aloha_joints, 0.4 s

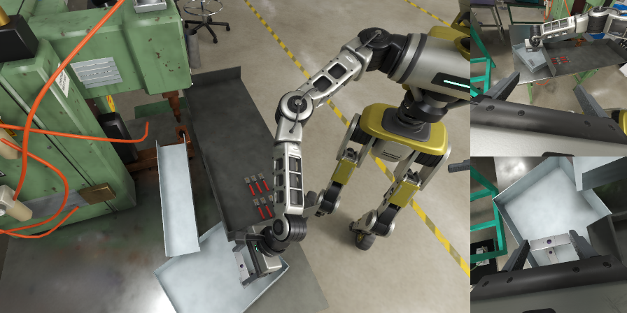R joints 77 28 -101 52 -122 62 85, 645 -321 840, 37 -36 -85, -71 -70 -1, 79. L joints 32 33 -15 138 -103 81 -7, 362 56 1106, 32 -82 -48, -94 -33 -6, 110. Torso joints 431. Camera 816 -251 1570, -54 -28 -80, -46 89 0
[0.563, 0.576, -0.262, 2.413, -1.805, 1.420, -0.116, 1.00, 1.340, 0.480, -1.761, 0.905, -2.137, 1.081, 1.486, 0.72, 0.431]

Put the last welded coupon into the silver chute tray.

[0.562, 0.576, -0.262, 2.412, -1.805, 1.419, -0.116, 1.00, 1.313, 0.466, -1.763, 0.872, -2.148, 1.050, 1.488, 0.63, 0.431]
